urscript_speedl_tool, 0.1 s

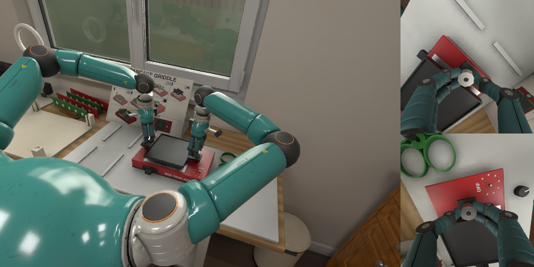R 47 526 644, 0 100 0, -43 0 -90, 20, tips 0 -18 145, 12 17 146, -12 20 146. L -163 527 705, 0 100 0, -43 0 90, 19, tips 0 18 145, 12 -18 146, -12 -19 147. Base. Camera 636, 6 56 82, 99 -11 0

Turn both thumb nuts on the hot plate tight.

speedl(in_tool([0.006, -0.001, 0.000, 0.00, -0.01, 2.24]), a=5) # right
rq_move(245) # right
set_thumb([0.000, 0.011, -0.010]) # right
set_index([0.000, 0.000, 0.000]) # right
set_middle([0.000, 0.000, 0.000]) # right
speedl(in_tool([-0.004, 0.000, 0.000, 0.02, -0.01, 2.30]), a=5) # left
rq_move(247) # left
set_thumb([0.000, 0.000, 0.000]) # left
set_index([0.000, 0.000, 0.000]) # left
set_middle([0.000, 0.000, 0.000]) # left
set_base([0.000, 0.000, 0.00])
